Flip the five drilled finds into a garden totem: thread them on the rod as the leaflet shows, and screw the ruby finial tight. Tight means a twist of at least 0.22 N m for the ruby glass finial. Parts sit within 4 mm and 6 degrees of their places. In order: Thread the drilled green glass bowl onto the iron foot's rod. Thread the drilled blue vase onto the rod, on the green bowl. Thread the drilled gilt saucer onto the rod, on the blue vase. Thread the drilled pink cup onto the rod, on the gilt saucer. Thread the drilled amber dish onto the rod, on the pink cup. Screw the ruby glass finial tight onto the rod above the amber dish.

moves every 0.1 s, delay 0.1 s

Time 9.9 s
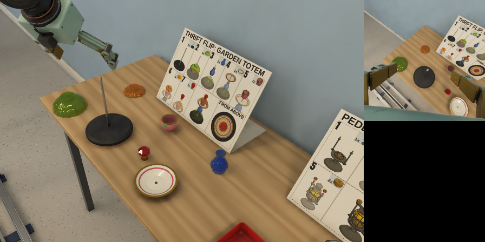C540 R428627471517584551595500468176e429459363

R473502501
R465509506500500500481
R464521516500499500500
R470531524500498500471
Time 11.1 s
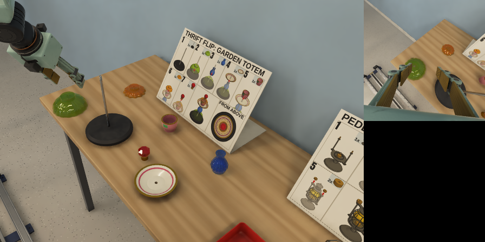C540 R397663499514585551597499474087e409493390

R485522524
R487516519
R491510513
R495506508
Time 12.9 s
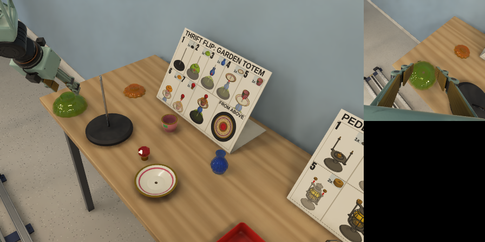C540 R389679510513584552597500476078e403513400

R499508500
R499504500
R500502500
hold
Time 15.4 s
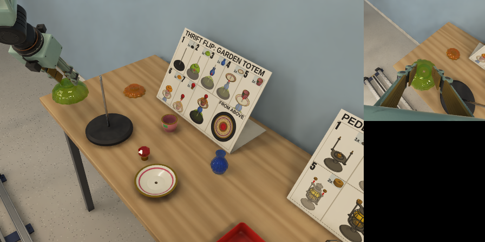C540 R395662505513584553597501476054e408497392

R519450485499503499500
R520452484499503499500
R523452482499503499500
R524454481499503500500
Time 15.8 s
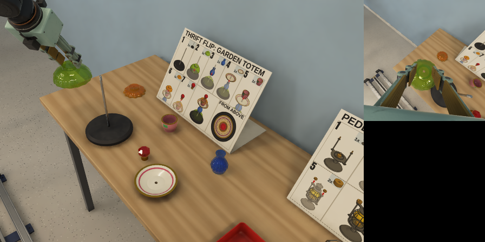C540 R404640499515584553596501472054e415480381

R528459478499503500500
R531465475499503499500
R536482472499503499500
R539500470
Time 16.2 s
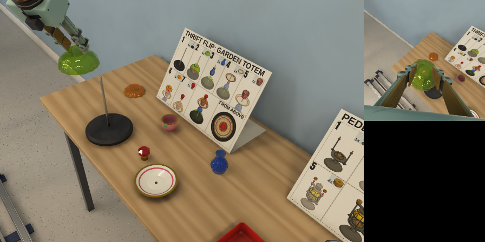C540 R416622489516584552595501469054e423464369

R534517474499502500500
R526526478499502499500
R518528485
R513523489
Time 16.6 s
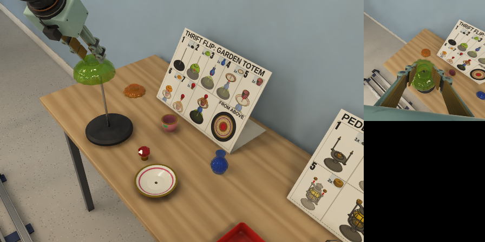C540 R430627478517584552594501467054e431461366

R508514492
R504509495499501500500
R502505497
hold
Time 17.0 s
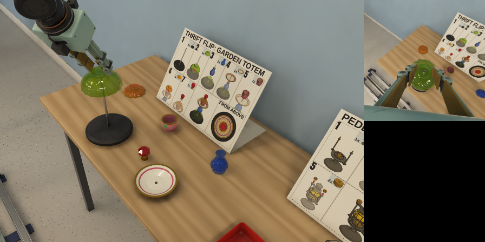C540 R434634475518584551594500466054e431464370

hold
hold
hold
R499501500
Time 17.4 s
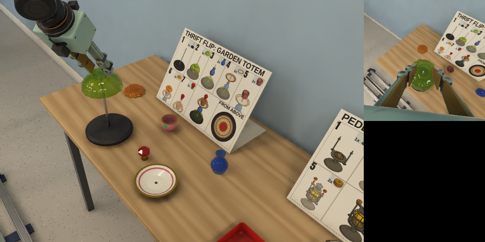C540 R434635475519584551594500466054e431464370

R499503500
R499505501
R500505500
R500504500
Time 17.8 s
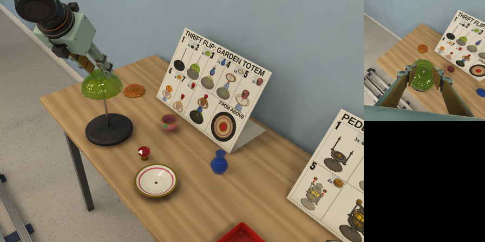C540 R434637475519584551594500466054e431465371

R500503500
R500502499
hold
hold
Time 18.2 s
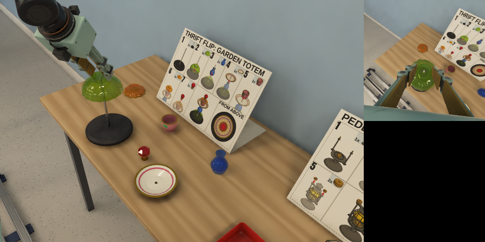C540 R434639475519584551594500466054e431466372

R500499500
hold
R500502500
R500507500
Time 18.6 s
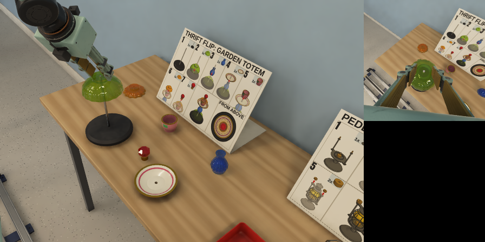C540 R434639475519584551594500466054e431466372

R500514500
R500521500
R500528500
R500532500
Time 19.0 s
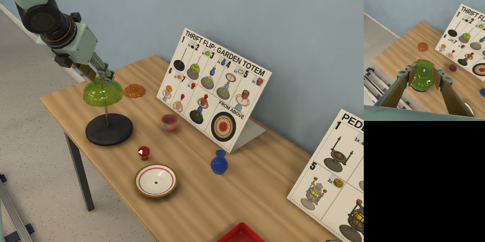C540 R434645475519584551594500466054e430470376

R500534499
R500535499
R500534499
R500532500
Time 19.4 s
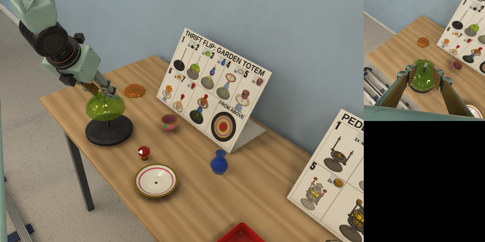C540 R434660475519584551594500466054e428481385

R500528499
R500525499
R500519500
R500514499
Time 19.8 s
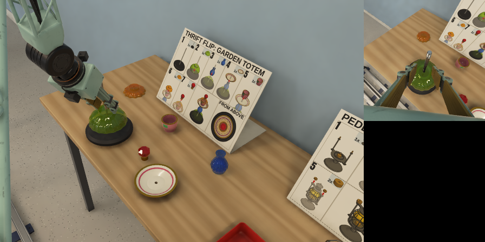C540 R434673475519584551594500466054e426491393

R500509499
R500505499
hold
hold
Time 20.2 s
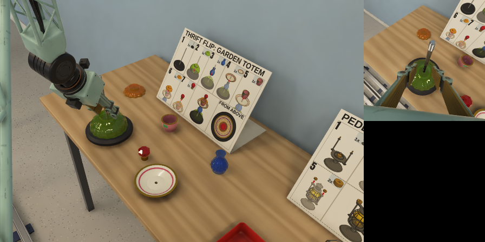C540 R434678475519584551594500466054e426495396

hold
hold
R500501500500500500524
hold
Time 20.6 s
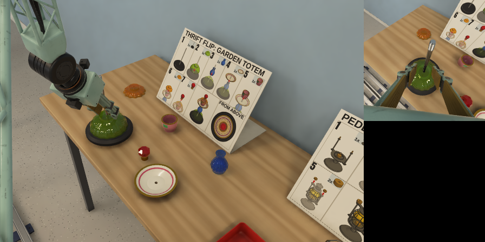C540 R434678475519584551594500466054e426495396

hold
hold
hold
hold
hold
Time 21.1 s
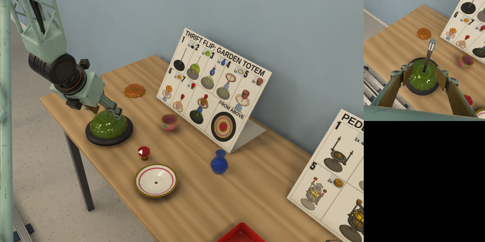C540 R434678475519584551594500466078e426495396

hold
R499498494
R498495485
R502491473500501500500
R509489463500502500500
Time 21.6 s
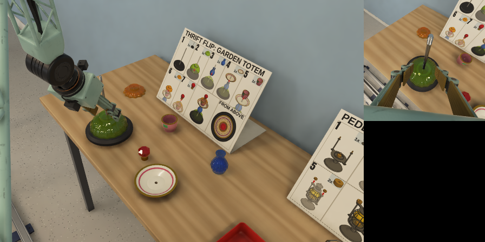C540 R434677470519584551594500466078e425493394

R521488458499504501500
R531490457498506501500
R539492461497508501500
R542494464497510501503
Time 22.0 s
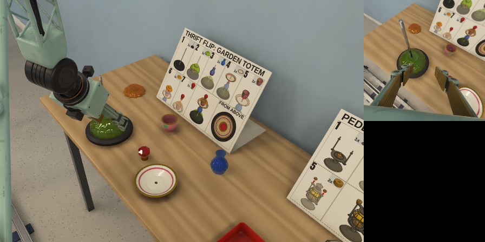C540 R444672452520585549592502460078e429485389

R546495467497511501500
R549496469497511500504
R551497473497512500500
R552498476497513500500
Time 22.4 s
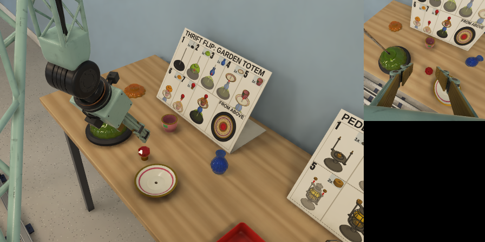C540 R464669439525586544585503447082e442480387

R553500479497513499500
R554501483497512499500
R555501486498511499500
R556502489498511499503
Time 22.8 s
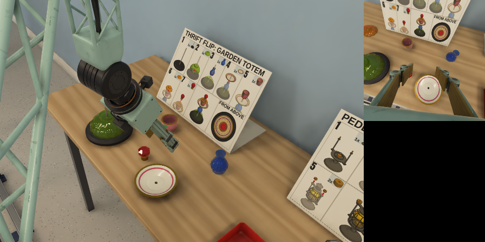C540 R487669430531588537574502433082e458478385

R556503492498511499500
R555504495499510499500
R551504497499507498500
R546504499500505498500
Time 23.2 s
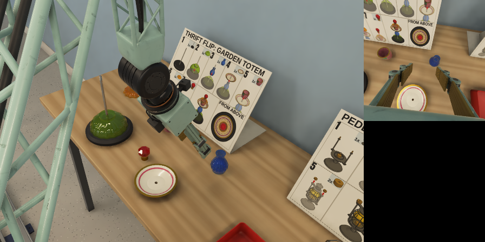C540 R511670427535589530564501423085e476478384

R538504501500504498500
R530503501
R519501501
R512501500
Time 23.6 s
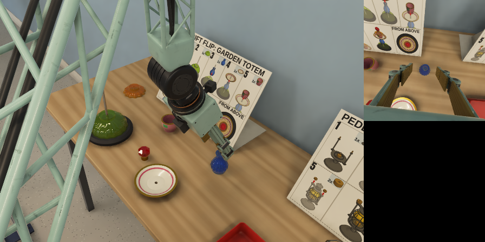C540 R526672428537588528561500421085e488481383

hold
hold
hold
R500500500500500500500
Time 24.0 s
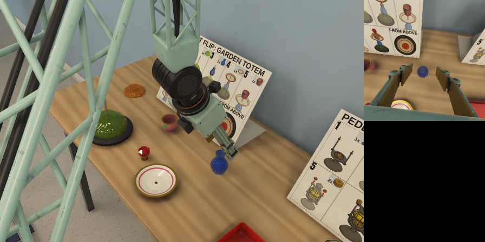C540 R528672428538588529561500421085e490481383

hold
hold
hold
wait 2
R500506501
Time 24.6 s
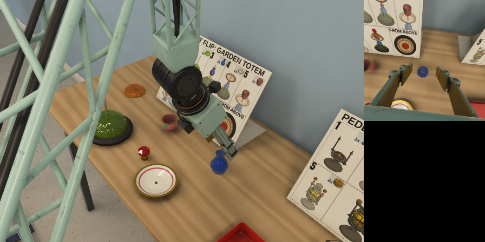C540 R528672428537588529561500421085e490481383

R500513502500500500496
R500523502
R500529501500500500495
R500531501
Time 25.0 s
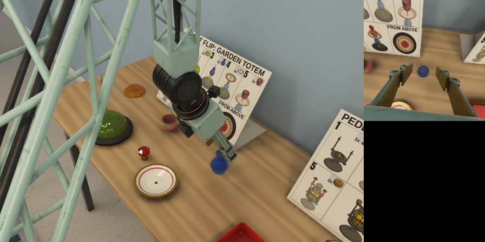C540 R528678428537588528561500421081e491486387

R499528500
R499522499
R500517499
R500512500
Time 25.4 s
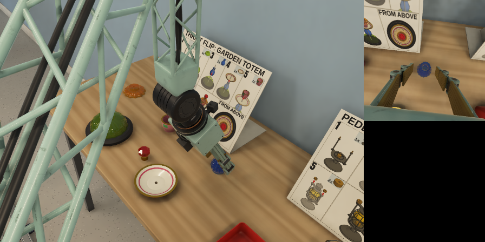C540 R528690428537588528561499421080e493498394

R500507500
R500503500
hold
hold
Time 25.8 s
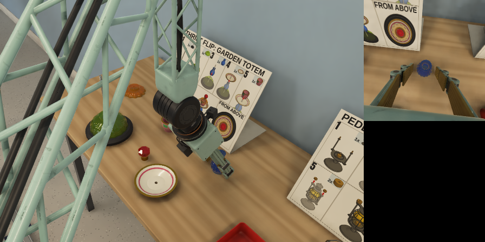C540 R528694428537588528561500421080e494501396

R500499500500500500460
R500500500500500500460
R500500500500500500460
R500500500500500500460
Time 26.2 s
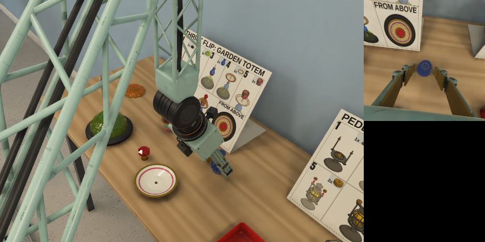C540 R528694428537588528561500421066e494501396

R500500500500500500460
R500500500500500500490
R500500500500500500490
R500500500500500500490
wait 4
R495496502
R489490505
